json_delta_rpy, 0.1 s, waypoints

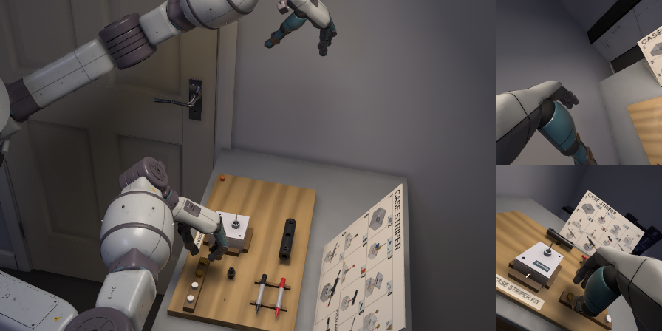R 676 -111 90, 8 -3 -100, 93 -35 9, 26, tips 22 34 153, 34 81 155, 9 81 154. L 939 195 477, -16 34 -93, -99 -4 16, 119, tips 21 14 152, 30 -130 154, 6 -130 154. Base. Camera 548 -1090 1157, 17 76 -63, 98 -17 6

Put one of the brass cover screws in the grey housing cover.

{"right": {"position": {"x": 0.2, "y": 0.2, "z": 0.0}, "rotation": {"roll": -0.3, "pitch": 0.0, "yaw": 0.6}, "grip": 0.15, "thumb": {"thumb_x": -0.1, "thumb_y": 3.8, "thumb_z": -1.0}, "index": {"index_x": -0.5, "index_y": -2.2, "index_z": -0.5}, "middle": {"middle_x": 0.0, "middle_y": -2.2, "middle_z": -0.5}}, "left": {"position": {"x": -0.3, "y": 0.6, "z": -0.6}, "rotation": {"roll": -0.7, "pitch": -0.1, "yaw": -0.1}, "thumb": {"thumb_x": -0.1, "thumb_y": 0.0, "thumb_z": 0.0}}, "base": {"forward": -0.1, "left": 0.1, "turn_left": 0.0}}
